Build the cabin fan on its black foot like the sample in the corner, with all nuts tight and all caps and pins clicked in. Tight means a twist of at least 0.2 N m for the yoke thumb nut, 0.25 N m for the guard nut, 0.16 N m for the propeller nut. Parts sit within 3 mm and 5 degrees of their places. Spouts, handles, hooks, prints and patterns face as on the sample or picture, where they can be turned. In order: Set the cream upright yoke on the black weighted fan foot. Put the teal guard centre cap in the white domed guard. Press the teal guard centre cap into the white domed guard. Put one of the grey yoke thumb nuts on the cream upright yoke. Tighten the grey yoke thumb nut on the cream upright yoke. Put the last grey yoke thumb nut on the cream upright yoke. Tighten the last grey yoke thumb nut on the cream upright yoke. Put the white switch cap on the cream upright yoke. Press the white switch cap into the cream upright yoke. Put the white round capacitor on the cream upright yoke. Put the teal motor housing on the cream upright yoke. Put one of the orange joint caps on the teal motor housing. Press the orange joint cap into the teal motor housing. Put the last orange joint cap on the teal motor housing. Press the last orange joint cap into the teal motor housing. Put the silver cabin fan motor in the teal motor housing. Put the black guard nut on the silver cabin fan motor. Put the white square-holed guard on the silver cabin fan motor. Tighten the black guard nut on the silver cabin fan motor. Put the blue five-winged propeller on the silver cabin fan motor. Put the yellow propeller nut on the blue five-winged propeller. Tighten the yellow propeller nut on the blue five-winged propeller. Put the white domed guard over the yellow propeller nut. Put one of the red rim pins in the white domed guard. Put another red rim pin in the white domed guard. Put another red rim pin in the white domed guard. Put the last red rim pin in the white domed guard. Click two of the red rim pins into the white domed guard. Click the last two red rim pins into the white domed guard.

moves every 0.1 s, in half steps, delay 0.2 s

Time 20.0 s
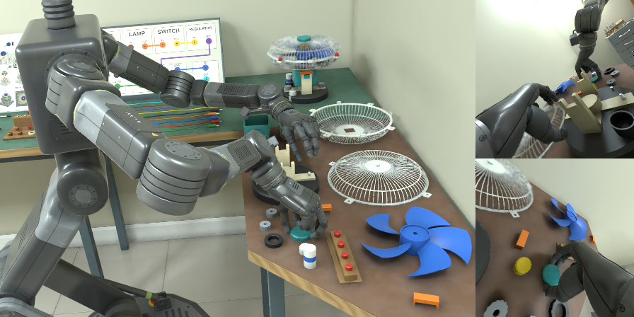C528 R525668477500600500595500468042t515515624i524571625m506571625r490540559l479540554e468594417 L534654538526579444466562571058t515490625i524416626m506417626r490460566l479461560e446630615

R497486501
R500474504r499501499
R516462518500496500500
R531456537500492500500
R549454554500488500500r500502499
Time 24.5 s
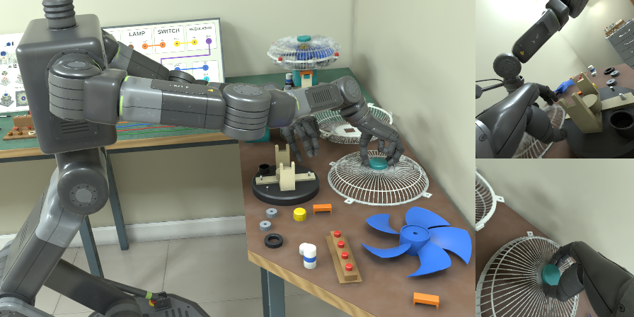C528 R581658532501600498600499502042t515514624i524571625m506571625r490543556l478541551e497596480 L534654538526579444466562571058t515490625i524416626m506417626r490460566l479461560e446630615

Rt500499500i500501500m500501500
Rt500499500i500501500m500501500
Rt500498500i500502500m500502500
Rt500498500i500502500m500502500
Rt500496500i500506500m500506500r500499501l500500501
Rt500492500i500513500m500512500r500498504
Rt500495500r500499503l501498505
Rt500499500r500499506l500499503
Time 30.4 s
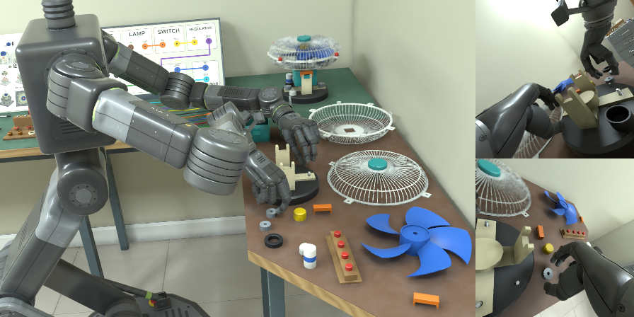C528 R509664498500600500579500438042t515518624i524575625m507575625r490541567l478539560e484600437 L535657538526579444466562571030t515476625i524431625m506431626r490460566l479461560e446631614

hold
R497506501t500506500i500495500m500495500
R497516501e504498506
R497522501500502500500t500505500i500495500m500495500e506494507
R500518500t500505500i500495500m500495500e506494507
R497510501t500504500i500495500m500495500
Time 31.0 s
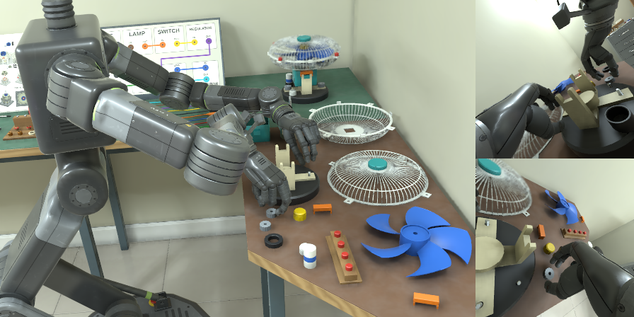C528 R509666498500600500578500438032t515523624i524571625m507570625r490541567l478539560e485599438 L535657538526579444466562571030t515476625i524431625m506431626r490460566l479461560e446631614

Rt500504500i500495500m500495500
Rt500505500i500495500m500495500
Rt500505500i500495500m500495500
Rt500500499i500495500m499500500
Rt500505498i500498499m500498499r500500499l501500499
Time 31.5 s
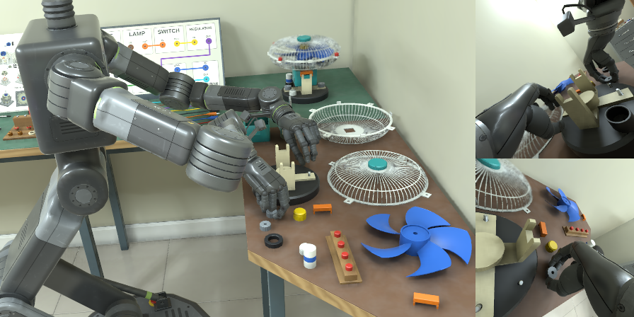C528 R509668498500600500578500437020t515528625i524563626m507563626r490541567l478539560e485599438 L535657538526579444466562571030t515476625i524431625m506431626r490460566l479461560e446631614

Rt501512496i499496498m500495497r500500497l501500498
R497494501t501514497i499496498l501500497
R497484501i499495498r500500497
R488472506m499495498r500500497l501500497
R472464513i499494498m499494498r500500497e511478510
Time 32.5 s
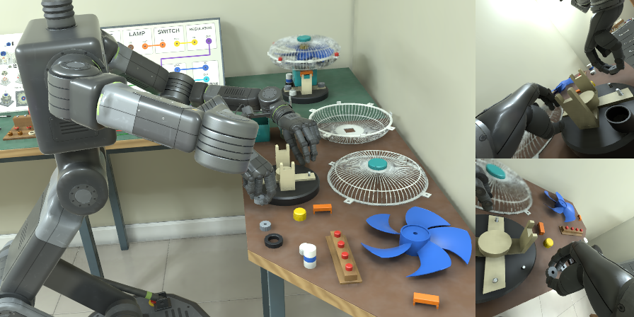C528 R499658505500600500578500438017t515530624i524562625m506563625r490540559l479539554e492589449 L535657538526579444466562571030t515476625i524431625m506431626r490460566l479461560e446631614

R519476586l500501499e523422606
R537488575r499501499l500501499e511442585
R543500558i498492497e505476551
R532512535e502502528
R516518514r500501499l500501499e501512512
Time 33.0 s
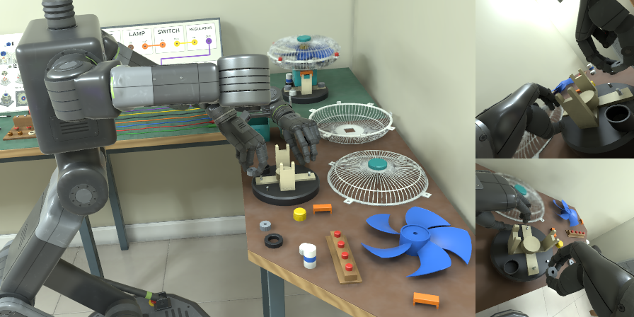C528 R501652525500600499578500437017t515531624i524562625m506562625r490542557l478541552e498575472 L535657539526579444466562571030t515476625i524431625m506431626r490460566l479461560e446631614

R503514504e501510503
R498506499e500504500
hold
hold
hold
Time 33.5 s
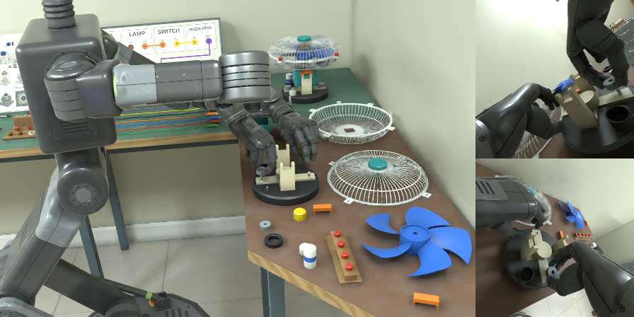C528 R505656528500600500578500437017t515531624i524562625m506562625r490543556l478542551e498577474 L535657538526579444466562571030t515476625i524431625m506431626r490460566l479461560e446631614

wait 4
R498498499
hold
hold
L498502499
L498512499
L497520501
L499522502
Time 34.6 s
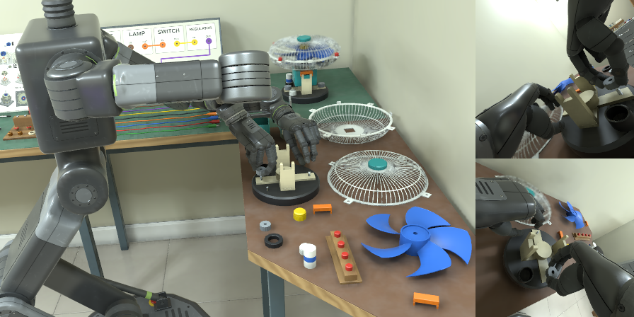C528 R505656528500600500578500437017t515531624i524562625m506562625r490543556l478542551e498577474 L535658538526579444466562571030t515476625i524431625m506431626r490460566l479461560e445632613

L499520502
hold
R501498498 Lt498506501
Lt497509501
Lt497510502
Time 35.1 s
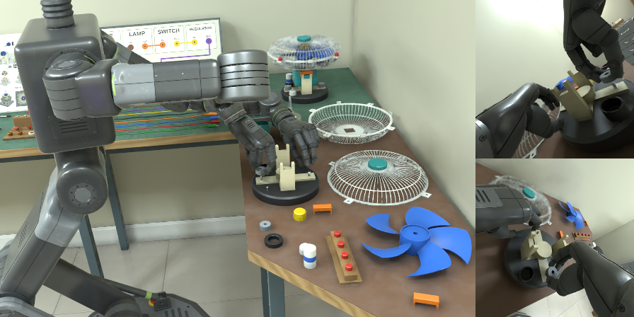C528 R505656528500600500578500437017t515531624i524562625m506562625r490543556l478542551e498577474 L535660539526578444466562571024t517470623i524431625m506431626r490460566l479461560e445632612

Lt497511502
R499502497 L498514495t496512502
R501506498498500499500 Lt496512502
R500508500 L500514496t496513502
R500510500 Lt496514502
R501512498 Lt496515502
R501512498 Lt496516502
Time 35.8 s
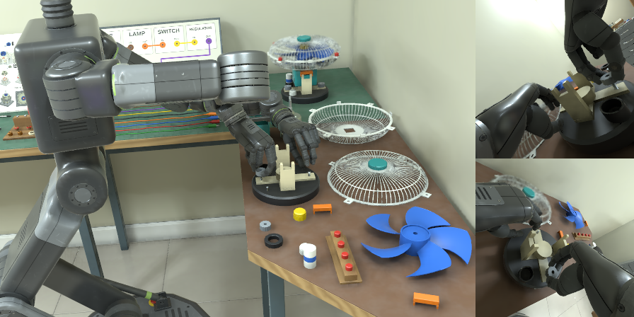C528 R504657528500600499578499437017t515531624i524562625m506562625r490543556l478542551e498578475 L534660539526578444466562571025t516471623i524431625m506431626r490460566l479461560e445632612

R501510498 L499514497t496517502
R501508498 Lt496517502
Lt496518502
hold
L499514497503498499500t495519502
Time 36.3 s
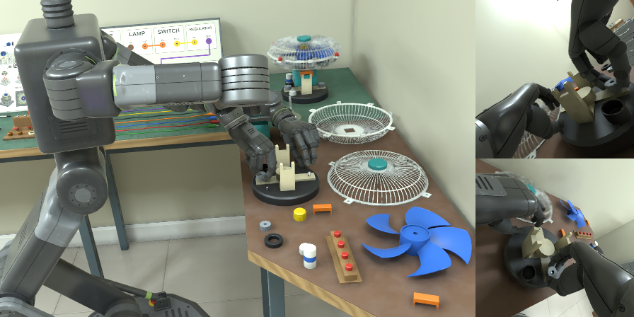C528 R505660528500600499578499437017t515530624i524562625m506562625r490543556l478542551e498579475 L534660539526578444466562571026t516472624i524431625m506431626r490460566l479461560e445632612

hold
L500516500t495519502
R501498498500508500500t501517495i498491498 Lt496519501
R501500498500546500500t501518494i498491497m500492496e500508522 L499516502
R500500500503582499500m500491496e499496548 L499514502
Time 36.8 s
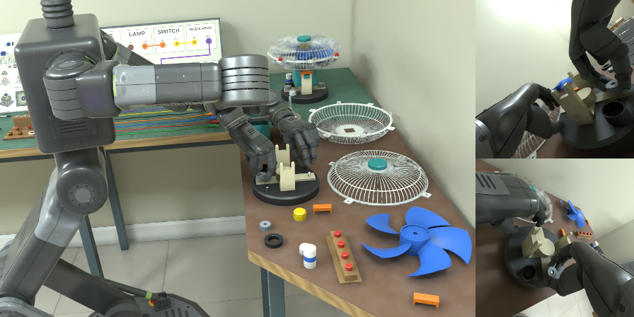C528 R505660528500600499578499437017t515530624i524562625m506562625r490543556l478542551e498579475 L534659538527579444466562571028t515474625i524431625m506431626r490460566l479461560e445632612

R500500500500602500500t501519494e498488550 Lt496520501
R500498500500604500500e496486545
R500498500500604500500
R500498500500604500500e499520506
R500500500500604500500 L499514502
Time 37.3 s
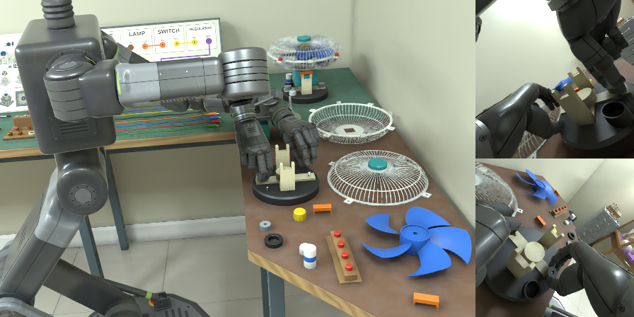C528 R505660528500600500512500401017t515530624i523562625m506562625r490543556l478542551e498578486 L535659538527578444466562571029t515475625i524431625m506431626r490460566l479461560e445632612

R500498500500602500500
R498498499500602500500 Lt496519500
R498500499502604501500
R498498499500604500500e500510449
R498498499500604500500 L498514504
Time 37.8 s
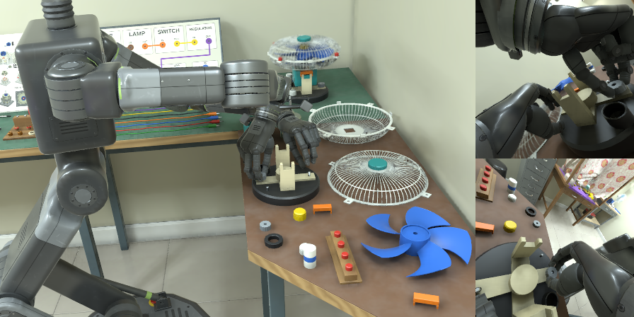C528 R505660528500600499426500432017t515530624i523562625m506562625r490543556l478542551e498585480 L535659538527579444466562571030t515476625i524431625m506431626r490460566l479461560e445633613

R498500499500604500500
R498498499500604500500
R500498500500602500500
R500498500500604500500 Lt496517501
R498498499501604498500
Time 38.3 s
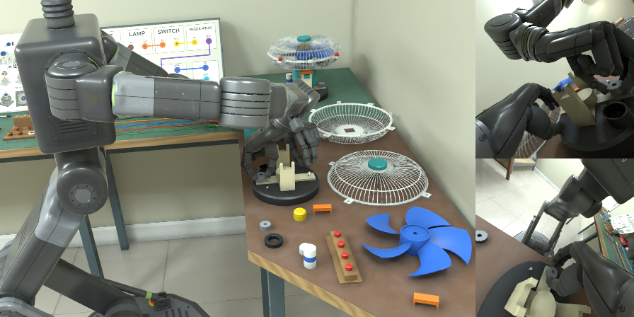C528 R505660528500600500402500520017t515530624i523562625m506562625r490543556l478542551e496587461 L535659538527579444466562571030t515476624i524431625m506431626r490460566l479461560e445632612

R498498499501594498500
R499498502502558501500
R499498502 Lt496516501
R499498502500502500500
hold
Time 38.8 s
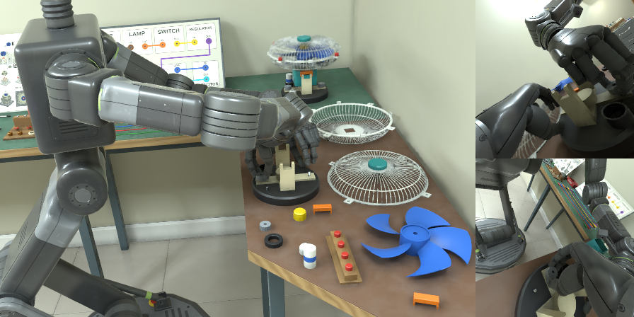C528 R505660528499600501440499580017t514530624i523562625m506562625r490543556l478542551e491586445 L535659538527579444466562571030t515476624i524431625m506431626r490460566l479461560e445632612

Rt502518494
Rt501509498i500496499m500496499 Lt497516501
Rt500499500i500501500m500500501 L498514504500500500500t497515501
Rm500501500
Rt500499500i499502500m500502500
Rt500499500i500502500m500502499 L498514504
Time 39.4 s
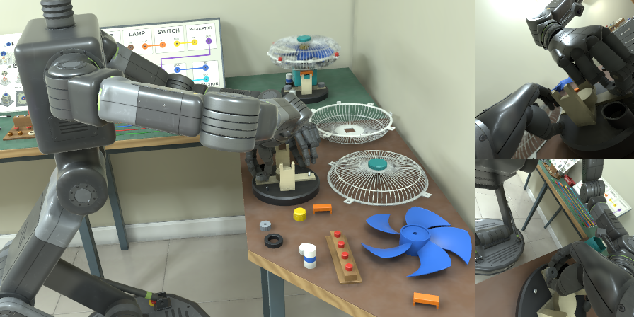C528 R505660528500600501440499580020t514528624i524564625m506563625r490543556l478542551e491586445 L535659538527578444466562571030t515476624i524431625m506431626r490460566l479461560e445632612

Rt500497500i500503500m500503500
Lt497514501
Rm500502500r500499502l500499501
Ri500501500m500502500r500499504l500498504
Ri500501500l501498506
R500500500500474500500r500499506l501500504
R500500500498434499500t501500500i500501500l501500502 Lt497514501
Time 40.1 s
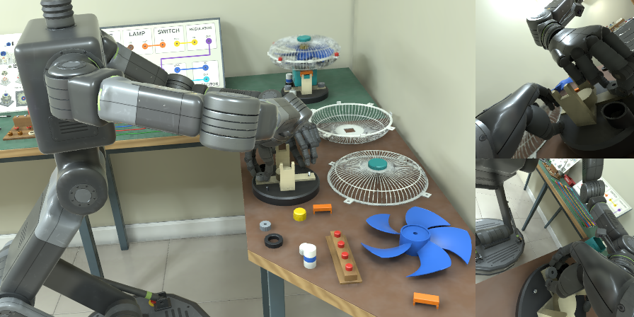C528 R505660528500600501440499580027t514525624i523567625m506568625r490542559l478540554e491586445 L535659538527578444466562571030t515476624i524431625m506431626r490460566l479461560e445632612

R498500504500404500500r500499505l500500502
R498498504500396500500r500500502
R499498502500396500500r500500502l500500502 Lt497513501
R500498500498394499500
R500498500498396499500
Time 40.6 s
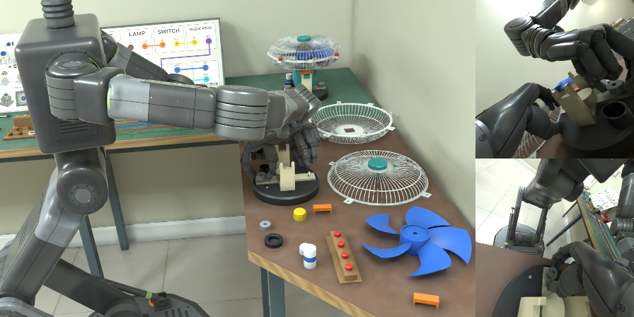C528 R505660528500600501401500515028t515525624i523568625m506568625r490540565l478540558e497588464 L535659538527578444466562571029t515475624i524431625m506431626r490460566l479461560e445632612

R499498502498396499500l501499501
R500498500500396500500
R498498499500396500500e501476554
R498498499498396499500e499456548
R500498500499396497500
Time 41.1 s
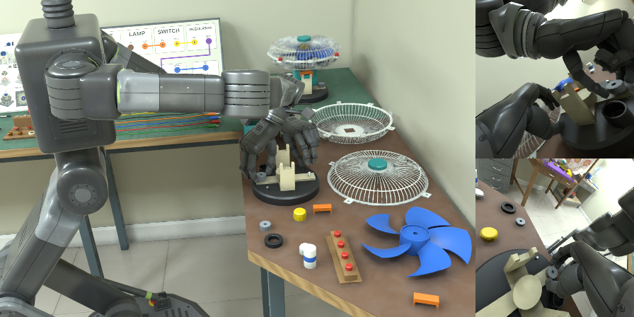C528 R505660528499600500430500429028t515525624i523568625m506568625r490540566l479539559e498585481 L535659538527578444466562571029t515475624i524431625m506431626r490460566l479461560e445632612

R500498500500396500500
R498498499500396500500e498464513
R498498499500396500500
R498498499500398500500
R498500499500398500500e501478474 Lt497514501
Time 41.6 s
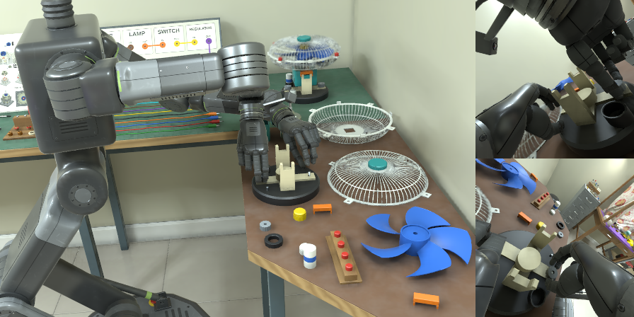C528 R505660528500600500518500402028t515525624i523568625m506568625r490540566l479539559e498575487 L535659538527578444466562571029t515475624i524431625m506431626r490460566l479461560e445633612

R500498500500396500500
R500498500500424500500
R498498499500464500500
R500498500500492500500
hold
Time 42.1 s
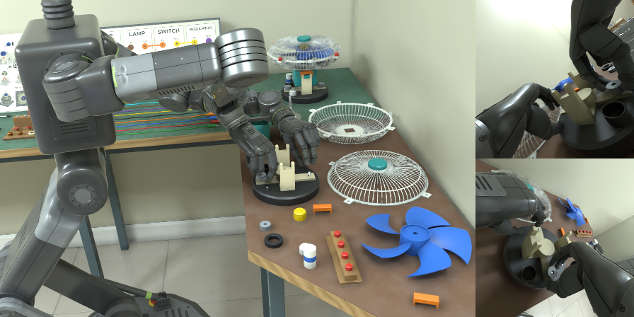C528 R504660528500600500578500438028t515525624i523568625m506568625r490540566l479539559e498569480 L535659538527578444466562571029t515475624i524431625m506431626r490460566l479461560e445633612

Lt498514501
hold
R498500499
R500500500 L499514502
R500500500
hold
R500500500
hold
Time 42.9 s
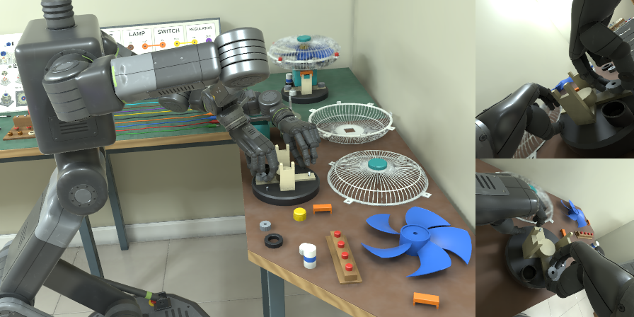C528 R505660528500600500578500438028t515525624i523568625m506568625r490540566l479539559e498569480 L535660538527578444466562571028t515474624i524431625m506431626r490460566l479461560e445633612

hold
Rt500503500i500498500m500497500
R498496499t500505500i500496500m500495500 Lt497515502
Rt500505500m500495500
R501496498500506500500t500505500i500496500m500495500
R501498498500542500500t500499500i500496500m500500499
R500498500500580500500i500496500m500500499
R500500500500600500500t500503499i500501500m500499500 L499514502t497515501
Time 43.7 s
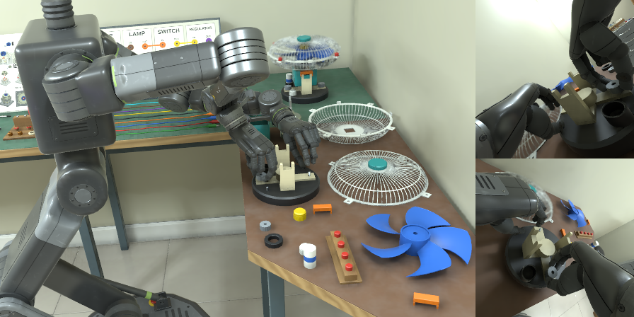C528 R505660528500600500575500434020t515528625i524564625m507564626r490540566l479539559e498570481 L535659538527578444466562571028t515474624i524431625m506431626r490460566l479461560e445633612

R500500500500604500500t501511498i499497499m500495499r500500499l500500499
R498500499500604500500t502518495i499493498m499491497r500500497l500500497
R498498499500604500500t503521493i499490496m499488495
R499498497500602500500r500500497l501501497 Lt496516501
R499498497500604500500i498490497r500500497
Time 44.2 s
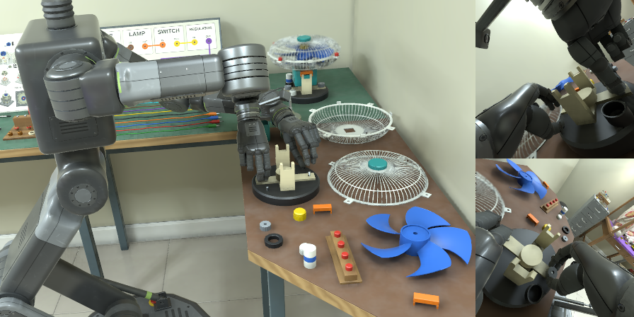C528 R505660528500600500495500400017t514531624i524562625m506563625r490540564l479539557e498580485 L535659538527578444466562571028t516474624i524431625m506431626r490460566l479461560e445633612

R499498497500604500500r500500497l501501498
R498498499500604500500r500500497l500500498
R498498499500604500500e501510452
R498498499502602501500t502518494i498492497m500491496r500501497l500500498
R500498500500602500500t502516496i498493498m500492497l500501498 Lt495516501
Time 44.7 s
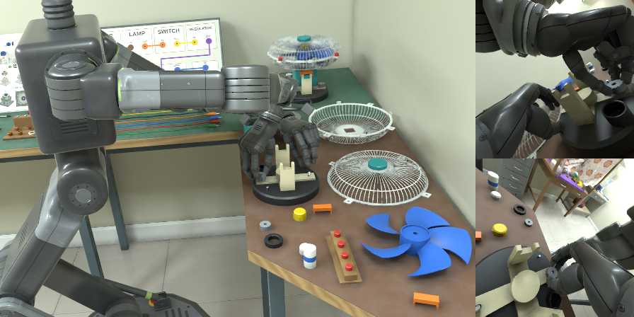C528 R505660528500600499416500446016t515531624i524562625m506562625r490540560l479540554e498586477 L535659538527578444466562571029t516475624i524431625m506431626r490460566l479461560e445633612

R500498500500604500500t502514496i499494498m500493497
R500498500500604500500r499501498l500501499
R498498499500604500500l500501499
R500498500500604500500t502515496i499493498m499492497r500501499
R500498500500596500500r500502499
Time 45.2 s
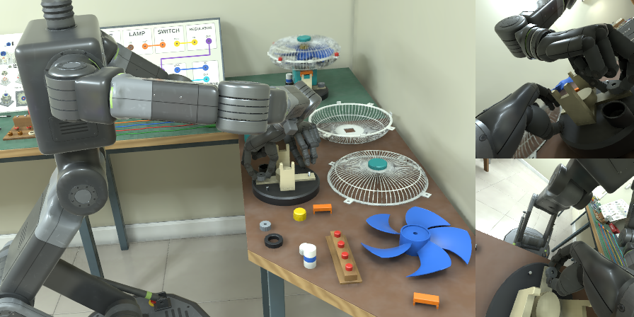C528 R505660528500600500407500536017t515530624i524562625m506563625r490541557l478541551e495587457 L535659538527578444466562571029t515475624i524431625m506431626r490460566l479461560e445633612

R500498500503562499500t502517495i498492497m500491496e481488447 Lt496516501
R499498502503524499500t502515496i498493498
R499498502500504500500t502514496m500492497
L498514504t496516501
hold
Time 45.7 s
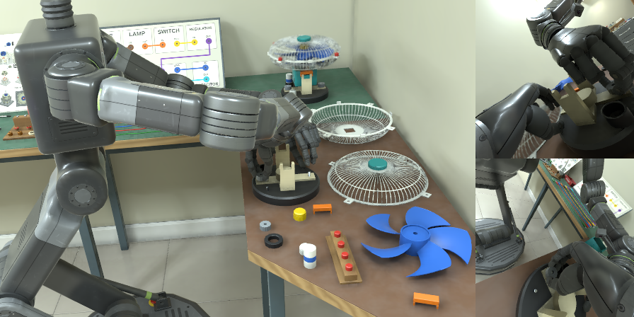C528 R505660528500600501440499580017t514530624i524562625m507563625r490543556l478542551e491585445 L535659538527578444466562571029t515475624i524431625m506431626r490460566l479461560e445632612

Rt501507498i499497499m500496498
Rt500499500i500499500m501500500
R500500500500478500500i500501500m500501500
R500500500500438500500t500499500i500502500m500501500
R499500502500408500500t500498500i500502500m500502500 Lt497516501
R499498502500396500500t500497500i500502500m500503500
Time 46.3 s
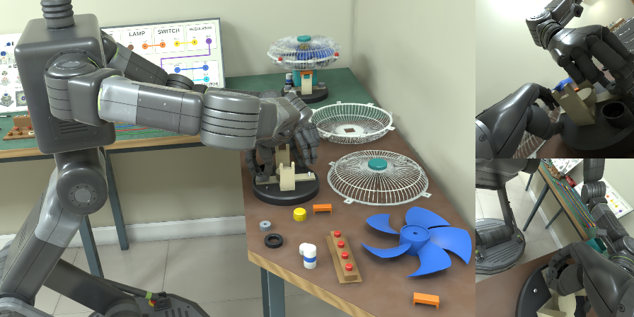C528 R505660528500600500431500573020t514529625i524564626m507564626r490543556l478542551e493586450 L534659538527578444466562571029t515475624i524431625m506431626r490460566l479461560e445632612

R499498502500394500500t500496500i500503500m500504500r500498504l500499503
R499498502498396499500t500498500
R500498500498396499500i500502500m500501500r500498507l501498506
R500498500498396499500t501500500r500500504e505484578
R500500500500396500500r500500504l500500503
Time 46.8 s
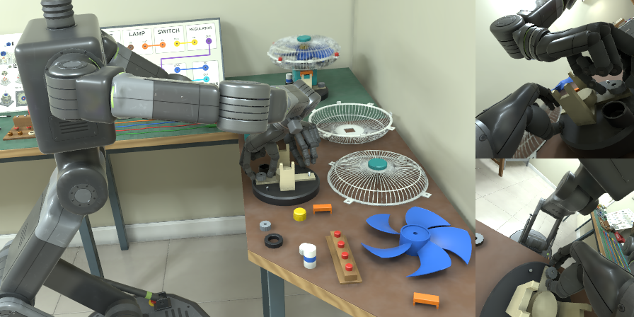C528 R505660528500600500401500489028t514525625i524568626m507569626r490541559l478541554e498587472 L535659538527578444466562571029t515475624i524431625m506431626r490460566l479461560e445632612

R500500500500396500500l500500502
R500498500499396497500r500500502
R497498501499396497500
R498498499500396500500r500499501l501500501
R498500499500396500500r500499501
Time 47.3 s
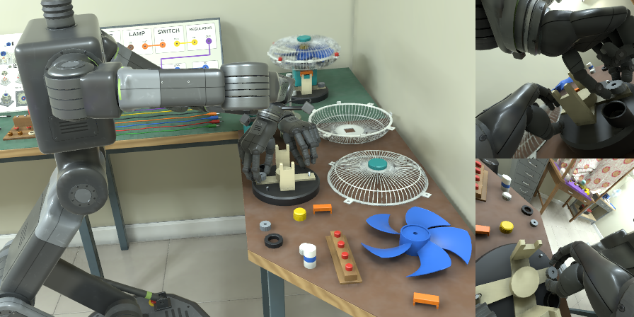C528 R505660528500600500451500413029t515525625i524568626m507569626r490541565l478539559e498582484 L535659538527578444466562571029t515475624i524431625m506431626r490460566l479461560e445633612

R500498500500398500500e500462500 Lt497516501
R498498499500396500500
R500498500500398500500
R500500500500398500500
R498498499500420500500
